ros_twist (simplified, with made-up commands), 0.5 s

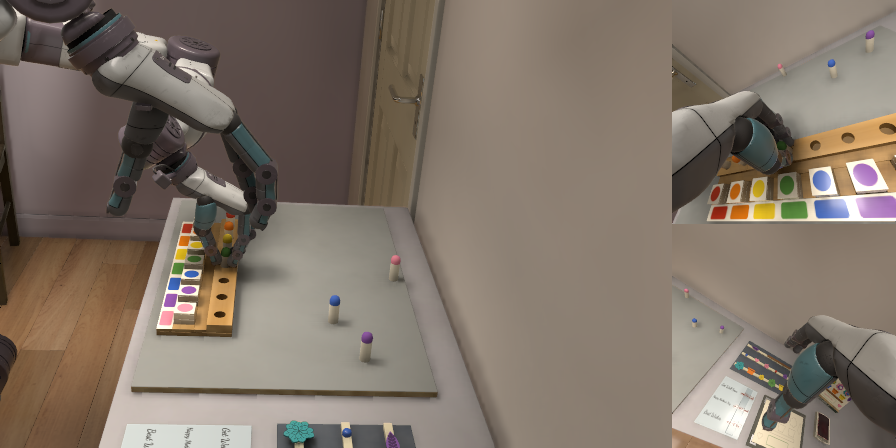R 616 -560 389, 0 0 -100, 100 0 0, 119, tips 21 -14 152, 30 130 154, 6 130 155. L 627 -66 58, 3 -3 -100, -96 -26 -2, 6, tips 21 -43 153, 34 -69 155, 9 -71 154. Base. Camera 691 -1272 722, 10 89 -44, 99 -7 8

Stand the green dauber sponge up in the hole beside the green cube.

right_twist: {linear: {x: 0.000, y: 0.000, z: 0.000}, angular: {x: 0.00, y: 0.00, z: 0.00}}
right_gripper: {position: 0.119}
right_thumb: {thumb_x: 0.000, thumb_y: 0.000, thumb_z: 0.000}
right_index: {index_x: 0.000, index_y: 0.000, index_z: 0.000}
right_middle: {middle_x: 0.000, middle_y: 0.000, middle_z: 0.000}
left_twist: {linear: {x: 0.001, y: 0.000, z: -0.002}, angular: {x: 0.00, y: 0.00, z: 0.00}}
left_gripper: {position: 0.011}
left_thumb: {thumb_x: -0.004, thumb_y: 0.024, thumb_z: 0.006}
left_index: {index_x: 0.003, index_y: -0.016, index_z: 0.004}
left_middle: {middle_x: -0.001, middle_y: -0.011, middle_z: 0.002}
cmd_vel: {linear: {x: 0.000, y: 0.000}, angular: {z: 0.000}}
